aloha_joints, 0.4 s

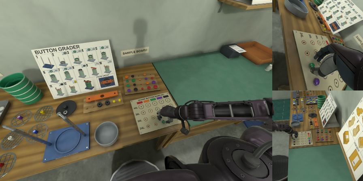R joints 69 92 -115 135 28 -25 38, 299 -249 34, 0 0 -100, 82 58 0, 24, tips 12 21 104, 20 58 106, 6 57 105, -8 33 53, -18 33 48. Torso joints 667. Base. Head -20 51. Camera 121 -29 582, 59 -21 -78, -34 -94 0
[1.201, 1.607, -2.003, 2.359, 0.495, -0.443, 0.663, 0.30, 0.012, 0.021, 0.104, 0.020, 0.058, 0.106, 0.006, 0.057, 0.105, -0.008, 0.033, 0.053, -0.018, 0.033, 0.048, 0.667, 0.000, 0.000, 0.000, -0.350, 0.889]

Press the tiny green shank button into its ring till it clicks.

[1.188, 1.532, -1.996, 2.313, 0.447, -0.450, 0.736, 0.29, 0.012, 0.021, 0.104, 0.020, 0.058, 0.106, 0.006, 0.057, 0.105, -0.008, 0.033, 0.056, -0.017, 0.033, 0.049, 0.666, 0.000, 0.000, 0.000, -0.348, 0.889]
